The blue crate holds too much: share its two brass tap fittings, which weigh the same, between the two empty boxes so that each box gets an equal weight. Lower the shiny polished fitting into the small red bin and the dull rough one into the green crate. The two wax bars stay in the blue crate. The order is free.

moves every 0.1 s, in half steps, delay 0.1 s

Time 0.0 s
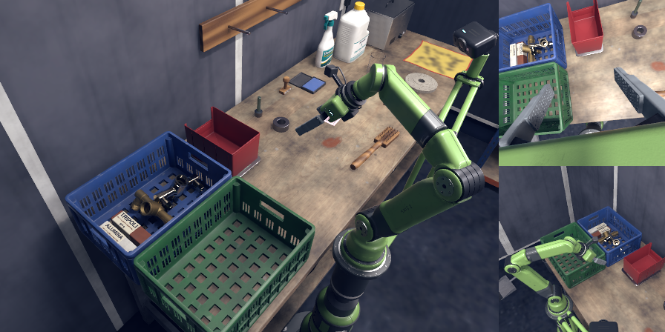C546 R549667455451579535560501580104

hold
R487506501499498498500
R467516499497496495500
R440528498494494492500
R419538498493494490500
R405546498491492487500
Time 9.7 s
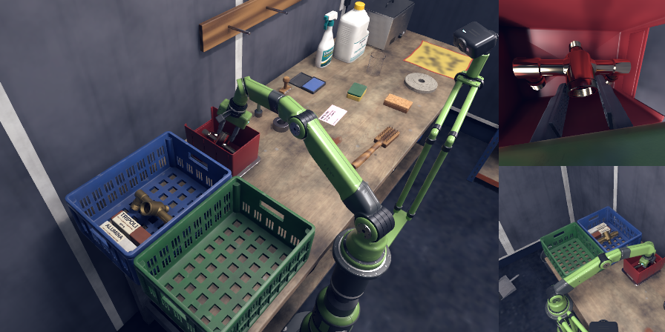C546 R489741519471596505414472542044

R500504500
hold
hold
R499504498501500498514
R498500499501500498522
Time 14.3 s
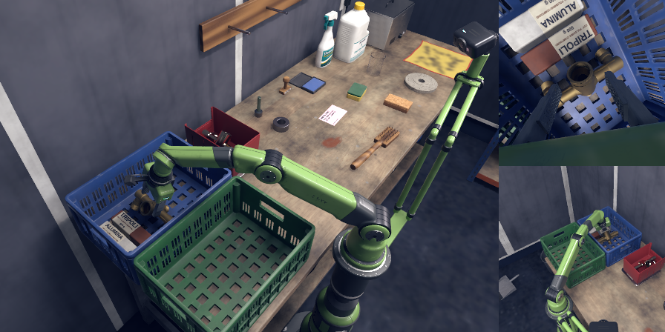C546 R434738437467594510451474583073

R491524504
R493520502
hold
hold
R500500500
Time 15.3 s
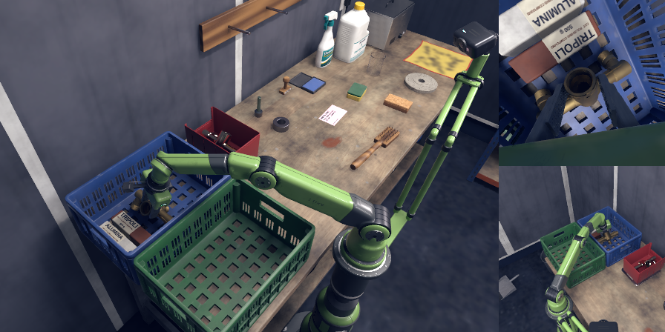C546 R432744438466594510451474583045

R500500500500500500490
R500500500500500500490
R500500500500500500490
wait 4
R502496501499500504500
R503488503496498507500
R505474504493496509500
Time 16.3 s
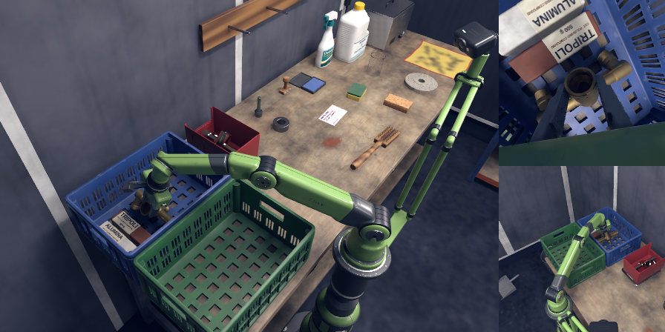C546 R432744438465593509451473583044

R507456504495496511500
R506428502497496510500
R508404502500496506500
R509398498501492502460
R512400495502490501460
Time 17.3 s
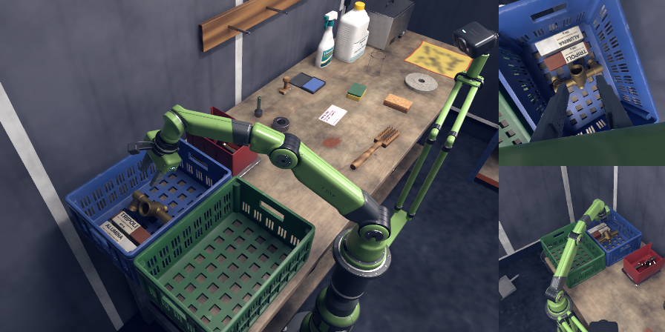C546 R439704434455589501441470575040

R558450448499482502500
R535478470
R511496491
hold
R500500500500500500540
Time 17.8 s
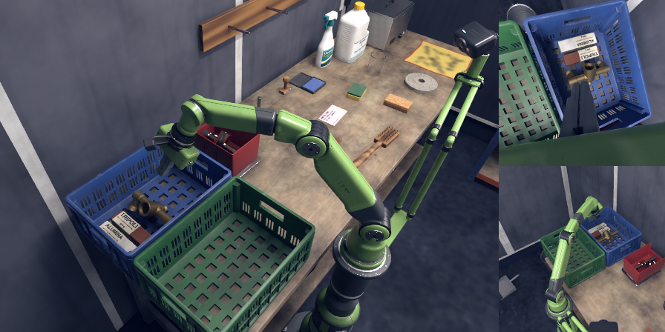C546 R449693425454589496433468568000

R496512505501504498540
R490530512504508495540
R480556519505512491540
R474574526505518489540
R469590531503522488540
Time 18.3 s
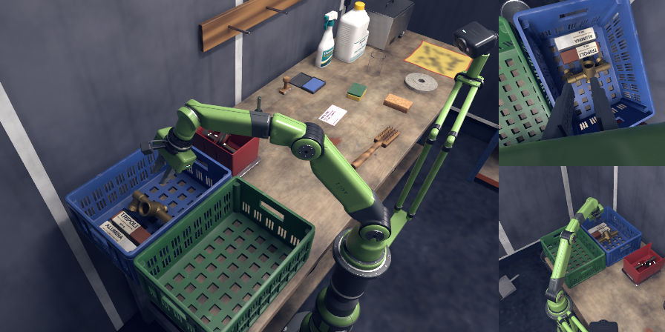C546 R447699427457590500436469570034

R466592532502520492500
R467592528500516494500
R469588522499512496500
R473576515501508498500
R481554509500504500500
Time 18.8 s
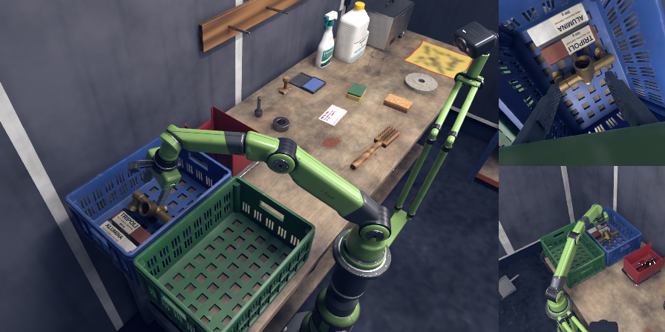C546 R439722435465593507445473579074

R486532504
R493514502
hold
hold
R500502500
R496514501
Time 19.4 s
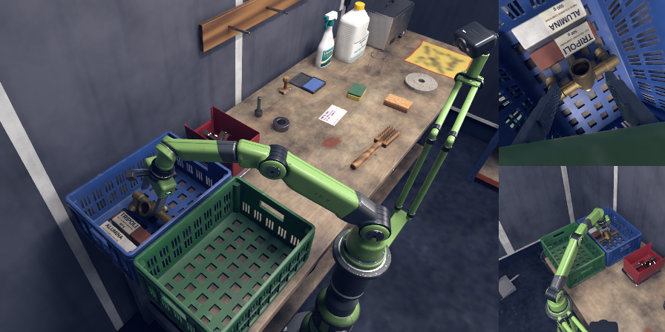C546 R436730436465593507447473580074

R489528501
R484542504
R482546503
R484542504
R489532503502500501500
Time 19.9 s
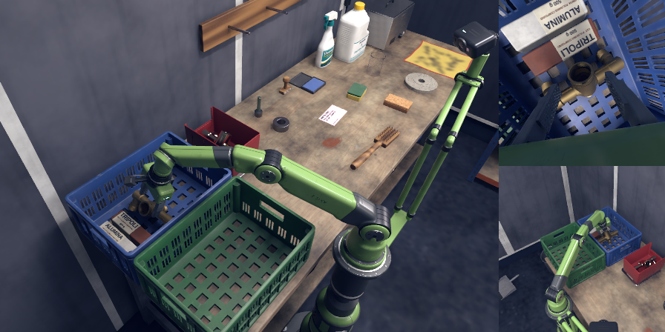C546 R433738437465593507447474580074

R491524502
R493520502
R496510501
hold
hold
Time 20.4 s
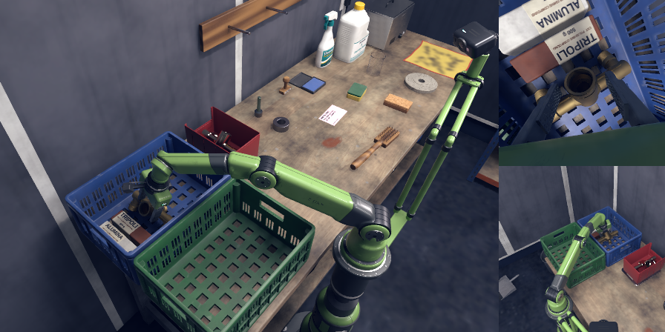C546 R431744437465593508447473580074

R500500500500500500460
R499500502500500500460
R499500502500500500460
R500500500500500500460
R500500500500500500460
R500500500500500500460
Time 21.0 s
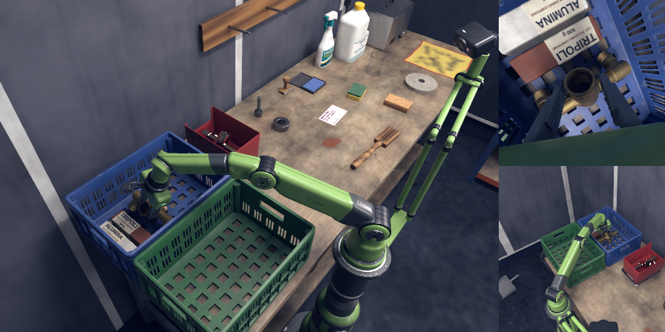C546 R431744437465593508447473580048

R500500500500500500490
R500500500500500500490
R500500500500500500490
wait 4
R502496501497498503500
R504492501496498507500
R505486504493498509500
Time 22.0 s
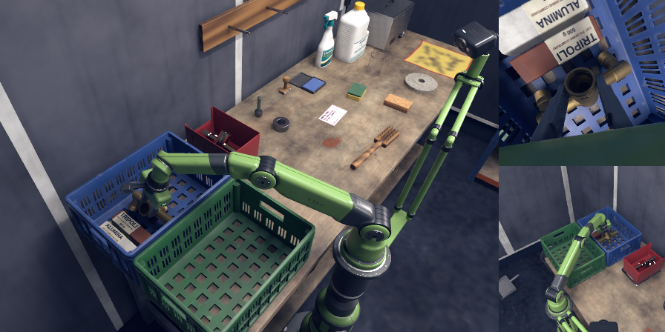C546 R431744437464593507447473580044

R505478504493496509500
R509454505492496512500
R513430506494496515500
R513402504497494512500
R514386502500492506500
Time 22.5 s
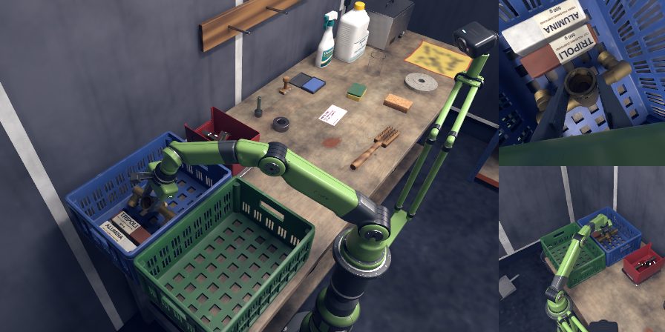C546 R433737438455589500447473580044

R513378497503490503500
R515382490505488504500
R525384478505486505500
R536392467503486505500
R552410454501484502500
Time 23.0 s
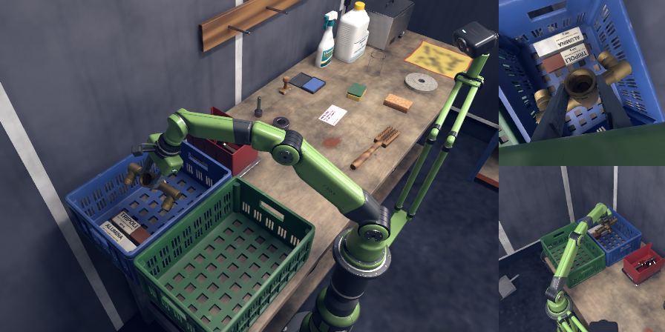C546 R438708436452588497440470574044

R566426444501482502500
R576446434501482502500
R584464428500484500500
R590484423498484499500
R589498427500484500500
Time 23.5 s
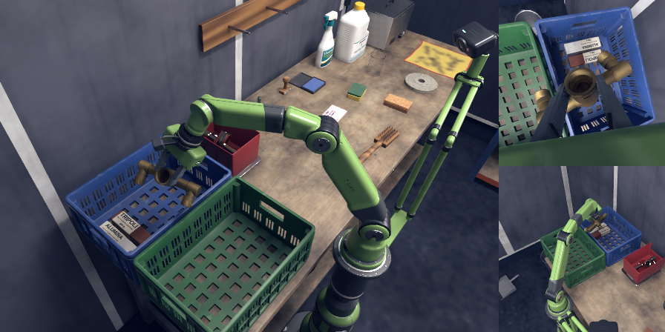C546 R455691421451587490430468565044

R587514427498484499500
R586526429499484498500
R583542432499484498500
R578554437499486498500
R566564448499488498500
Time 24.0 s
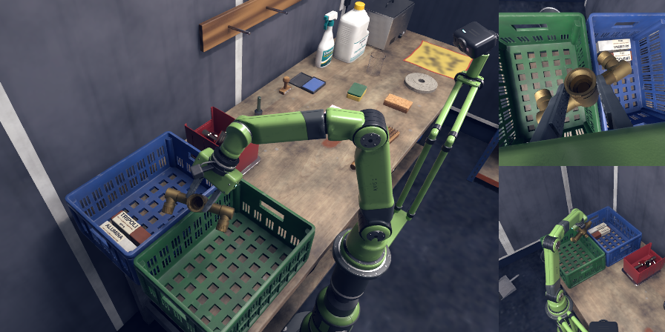C546 R479699401454587481421469553044

R555570457499490498500
R539560471499494498500
R526542482499496498500
R512522493
R504506499
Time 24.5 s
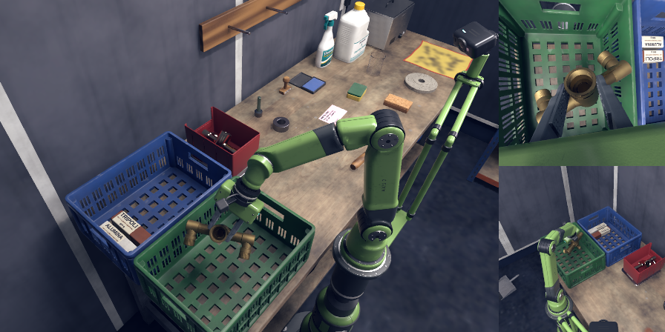C546 R490713392456587477418471549044

hold
hold
hold
R505514497
R510534493502498501500
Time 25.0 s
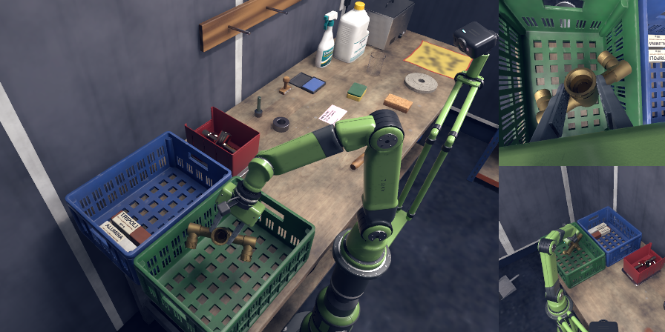C546 R490715392457587477417472549044

R518560488501496498500
R520572487501496498500
R522580489499496498500
R519576491
R513562497501498498500
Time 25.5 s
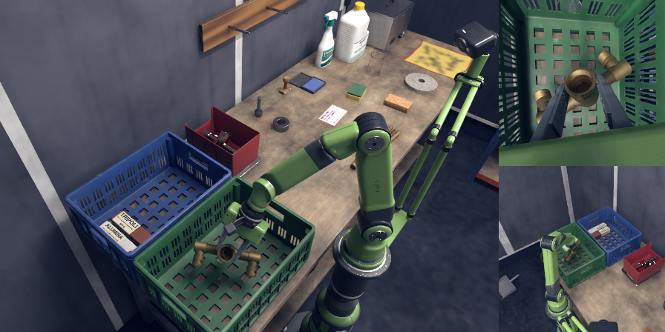C546 R494733389458587475416472546044

R509546498501498498507
R502532499
R497522495
R494516490
R493514488
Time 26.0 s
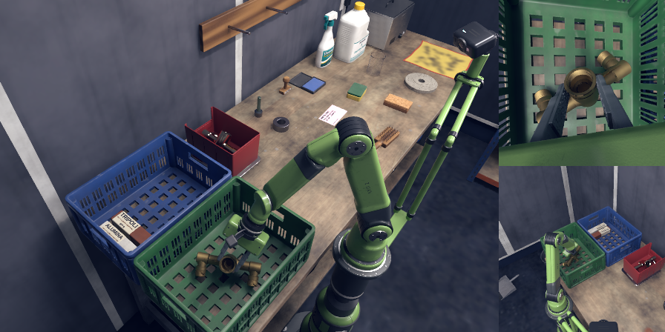C546 R495743387459588475415473545044

R494514490
R499506496
hold
hold
R502502499501500498515
R502500499500500500522
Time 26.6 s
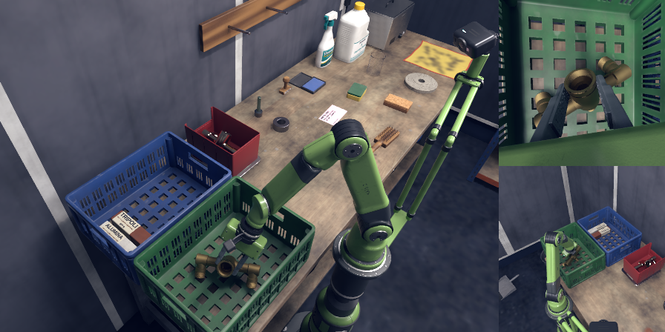C546 R493744386459588475415473545044

hold
R500500500
hold
R499496502
R509480507
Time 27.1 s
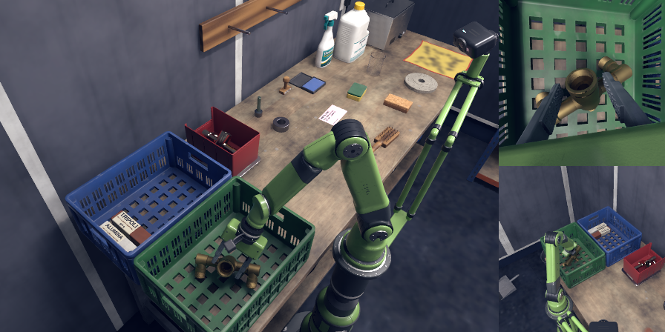C546 R494744386459588475415473545066

R518458509499500498500
R527434514
R533414517500500494500
R531402515501500490500
R527398514500500485500
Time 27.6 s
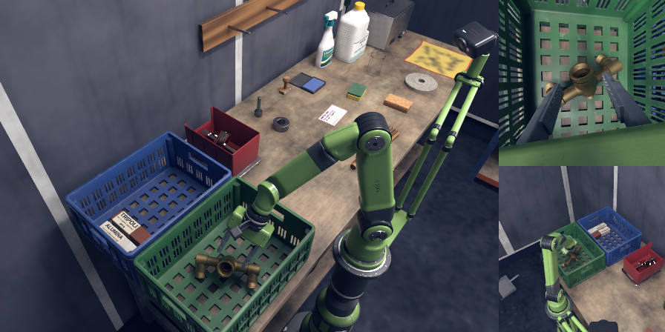C546 R499731388460588474414475545066

R522398512500500485500
R516406509500500485500
R509424505500500485500
R505446504499500489500
R502472501
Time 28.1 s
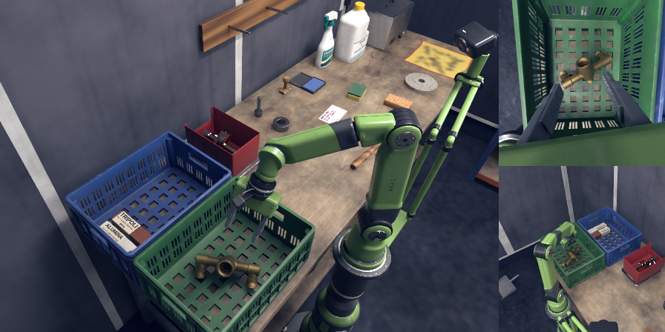C546 R504707391471592475412485546066

hold
hold
hold
hold
hold
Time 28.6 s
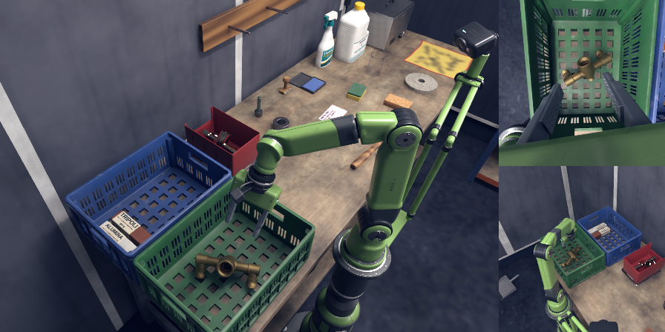C546 R504703391473593475412487546066

hold
hold
hold
hold
hold
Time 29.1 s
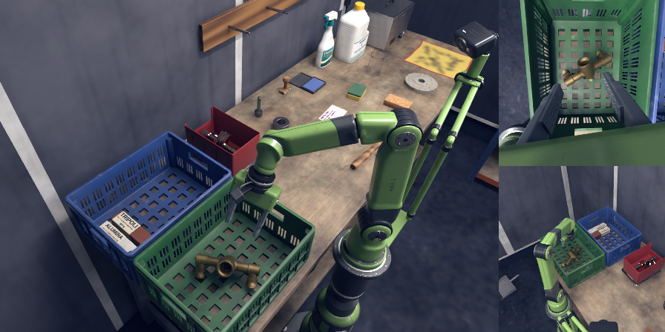C546 R504703391473593474412487545066

done
